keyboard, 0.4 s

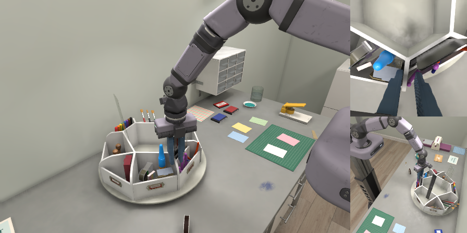R -4 522 602, 0 100 0, 95 0 33, 22. Camera 666, -1 50 87, 100 1 0

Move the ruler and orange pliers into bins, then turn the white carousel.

> d14 w12 q6
